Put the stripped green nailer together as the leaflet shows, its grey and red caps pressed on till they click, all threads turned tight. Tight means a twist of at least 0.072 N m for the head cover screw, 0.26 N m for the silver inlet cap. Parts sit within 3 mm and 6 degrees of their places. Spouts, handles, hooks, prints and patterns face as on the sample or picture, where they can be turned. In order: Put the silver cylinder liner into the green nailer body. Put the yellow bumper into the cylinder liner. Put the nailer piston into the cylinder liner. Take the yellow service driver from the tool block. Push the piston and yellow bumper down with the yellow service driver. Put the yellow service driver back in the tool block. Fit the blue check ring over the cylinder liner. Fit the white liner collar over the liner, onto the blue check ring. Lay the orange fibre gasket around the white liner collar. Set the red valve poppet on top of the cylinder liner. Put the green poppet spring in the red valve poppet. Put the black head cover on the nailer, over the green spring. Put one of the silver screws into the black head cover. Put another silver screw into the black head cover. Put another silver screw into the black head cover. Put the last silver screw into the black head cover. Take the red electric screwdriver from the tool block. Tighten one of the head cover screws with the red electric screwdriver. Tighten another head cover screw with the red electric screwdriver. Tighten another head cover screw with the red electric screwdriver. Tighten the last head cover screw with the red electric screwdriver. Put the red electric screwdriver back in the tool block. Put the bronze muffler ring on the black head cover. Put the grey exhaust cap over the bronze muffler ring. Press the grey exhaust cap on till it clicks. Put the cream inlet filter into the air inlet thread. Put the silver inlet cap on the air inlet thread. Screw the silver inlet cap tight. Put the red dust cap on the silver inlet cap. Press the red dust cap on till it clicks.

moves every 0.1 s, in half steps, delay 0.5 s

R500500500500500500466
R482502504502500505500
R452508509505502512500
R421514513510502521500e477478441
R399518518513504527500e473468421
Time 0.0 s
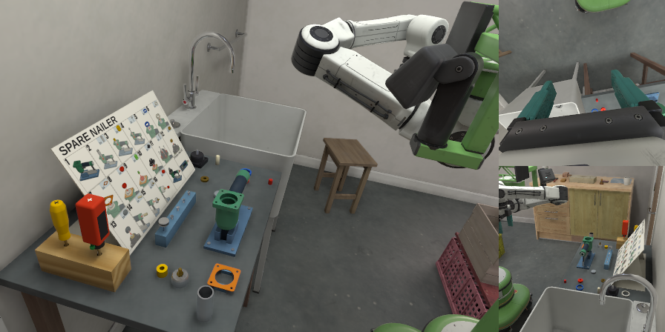C531 R622579475500600500471500404094e545536450

R386518520514504530500e474478419
R381520522514504530500e473498425
R381518522515504532500e477504432
R381518522515504532500e480506434
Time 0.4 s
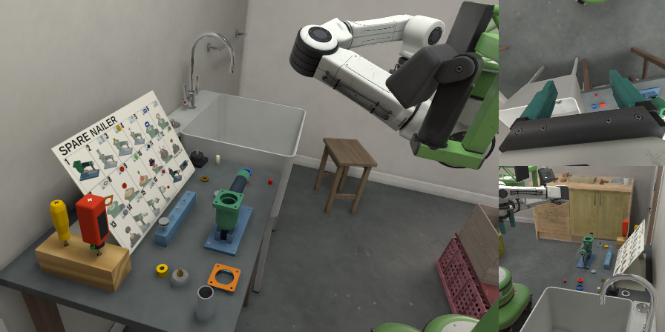C531 R615580476495600503470501404084e543536447

R383518523515504532500e483506433
R383518523515504532500e485508434
R383516523515504532500e487510437
R383516523514504530500e489510438
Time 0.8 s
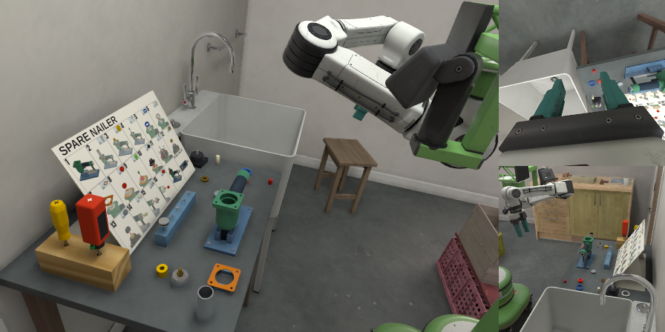C531 R592585480474596513467504406060e537532431

R383516523514504530500e492512442
R383516523515504532500e491524448
R384514524515504532500e488534449
R384514524516506531500e493534453
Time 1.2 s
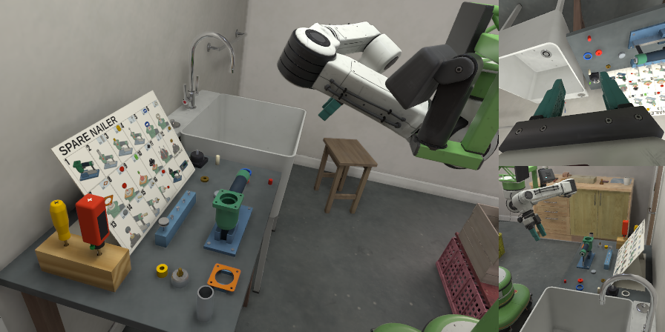C531 R567589485454586523463506407060e534534417

R385514522516506531500e495530457
R385514522516504531500e496528464
R387514523517504533500e496534473
R391512520518506534500e497538476
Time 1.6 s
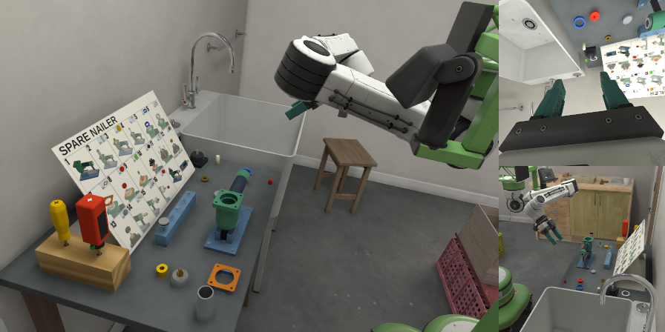C531 R542592490437571532460506409060e532537405

R401510517518504534500e496542482
R418506511519500532500e495550493
R438504506522492527500e495552497
R455500499527484521500e494558511
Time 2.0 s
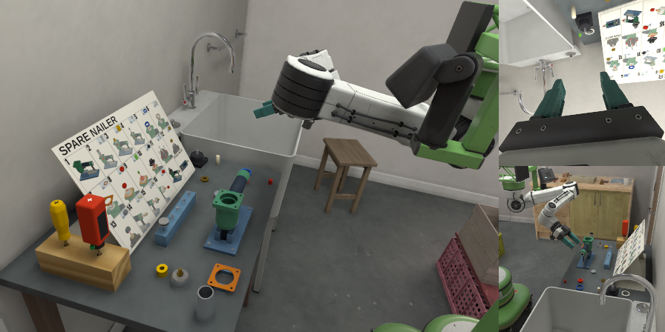C531 R521595493426554540456506411060e530544396

R471496494531480518500
R485494490531478518500
R500492487530478516500
R513492484530478516500
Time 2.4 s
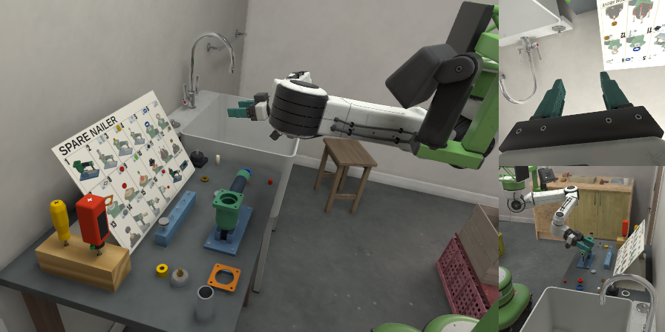C531 R498597497416527547453506412060e530552392

R523492485528478515500e503548538
R535496489527476514500e502540548
R543498491520476508500
R545504492513476497500
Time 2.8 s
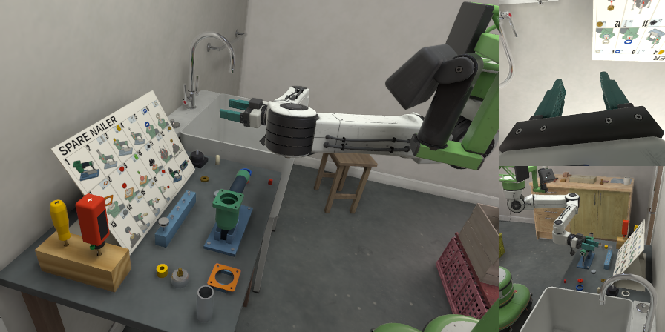C531 R492596495407506537465520409060e529564394

R543506495507478490500e516570535
R543506500506480489500e536632518
R539506498506482489500e559668512
R539504495505484491500e572656521
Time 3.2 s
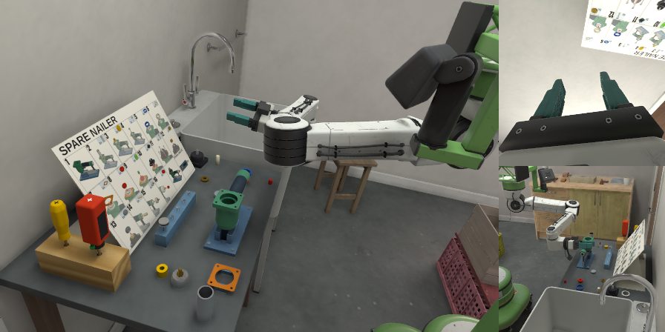C531 R498595492403491521477535409060e529574401

R537502494504484493500e573626529
R539504498504484493500e580610541
R555504502505480491500e604614565
R573504502506476489500e630614585
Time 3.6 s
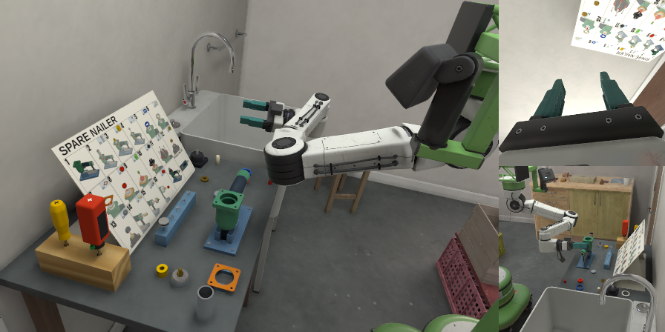C531 R507596491400497506493542409060e533590409

R578506502505476487500e636592590
R569504502504478488500e622562581
R561502504505478491500e608540574
R560500506505480491500e602526568
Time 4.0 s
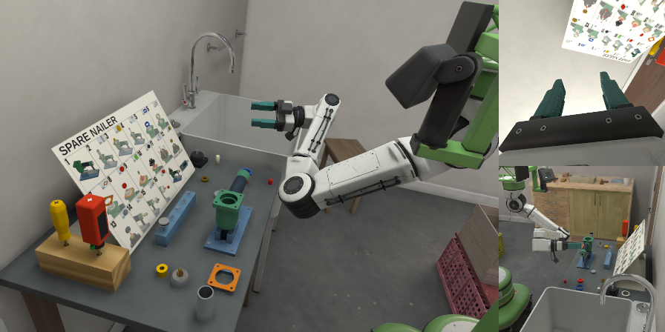C531 R515597491400504494507545411060e548619415

R559500508503484490500e595514565
R556498509502486488500e590506560
R554498510501486485500e589498559
R555498511501486485500e590492557
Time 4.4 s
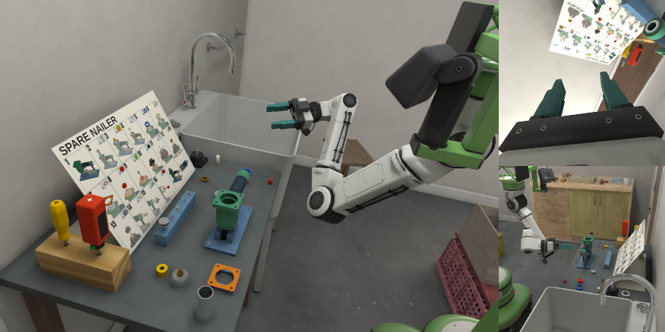C531 R530598491404514478527546416060e574637432

R556496513501486485500e590484557
R560494515501486485500e592478557
R562494516502486483500e593470555
R568494517503484481500e601460557
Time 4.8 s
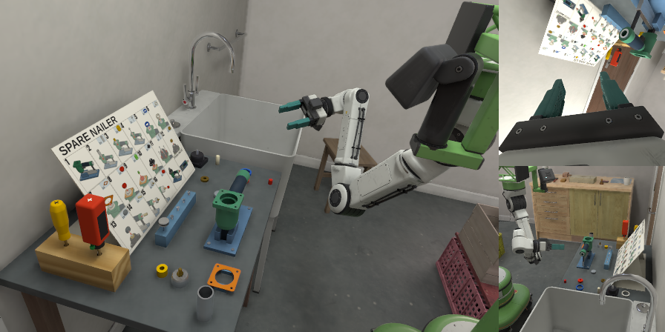C531 R540599492408522468539546420060e594641445

R578490522502480479500e616442562
R592488527504478475500e629422564
R602486530503478472500e640398561
R604486529504478471500e638382551
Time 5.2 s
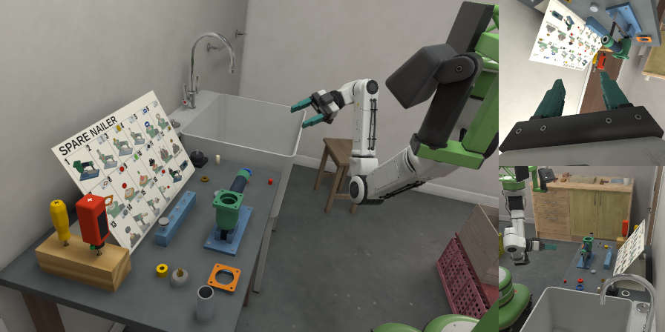C531 R554598495416534458553541426060e613638457

R592488527502480474500e614386536
R569490520501484480500e580406523
R537494512e541444512
R512498504
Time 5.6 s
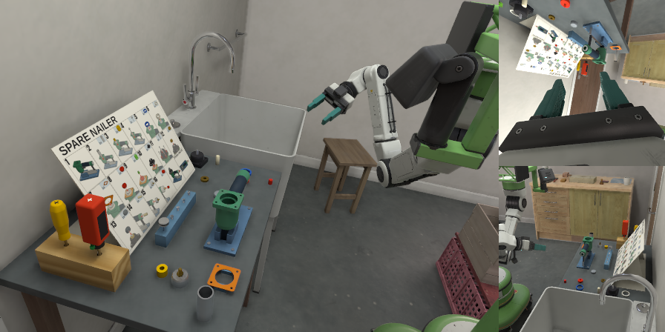C531 R571596500429547447570532436060e636626470

hold
hold
hold
hold
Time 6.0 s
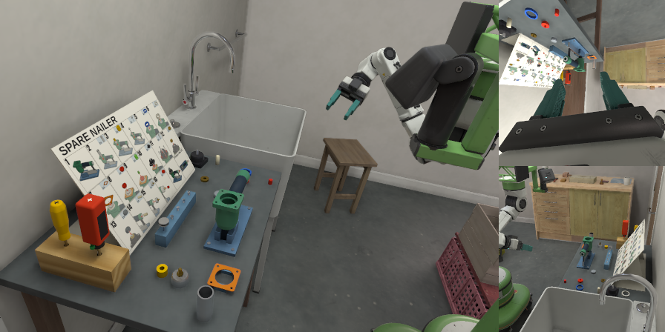C531 R588594505445558440581520446060e660604478

hold
R498498499
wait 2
R496500498501500498488
R487502486502502496500e510494498
R472506472501506494500e523486494
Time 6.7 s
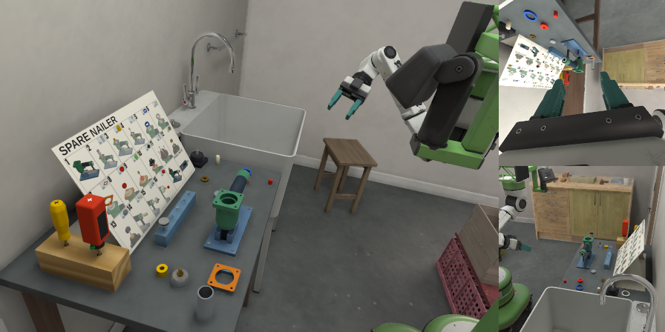C531 R588594505446558440582520446060e662602478

R454510454502510492500e536474492
R441516440504514488500e542464492
R431520428505516487500e524476497
R427520424504518484500e504492502
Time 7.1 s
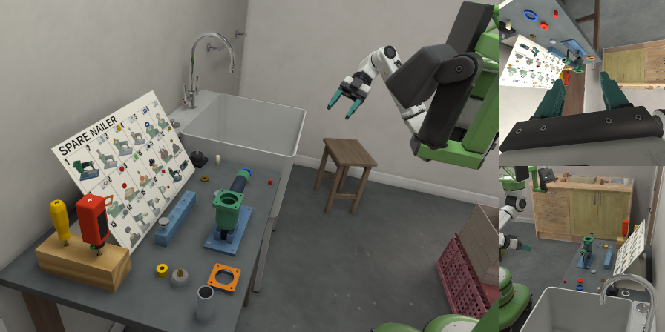C531 R588593505446559440582520446060e661602478

R423518422504518484500e486500509
R425518423506516485500e477498515
R425518423505516487500e469496520
R425518423505518487500
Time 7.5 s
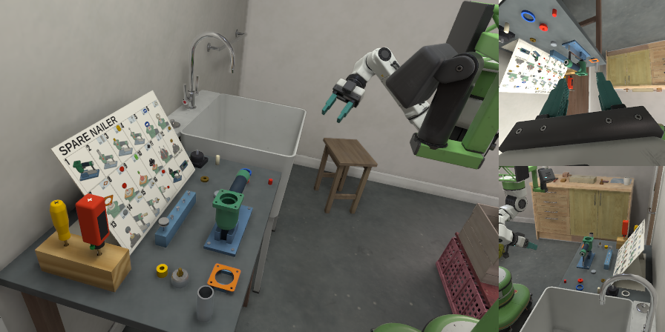C531 R579596496446563445579516441048e668597477

R425518423504518484500
R425518423504518484500
R425520423506516485500
R428518422505516487500e412476536
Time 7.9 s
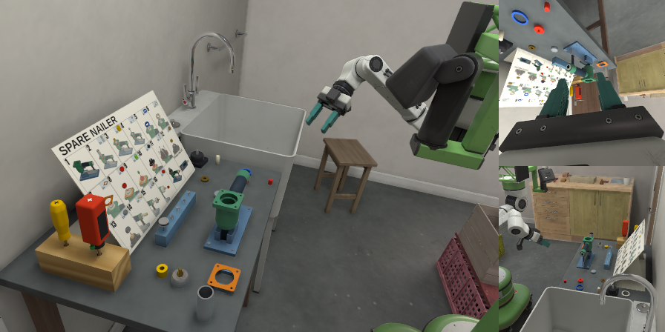C531 R563600480448571453573509432048e666595479

R430518421505518487500
R431518420504518484500
R435520417504518484500
R439518412506518485500
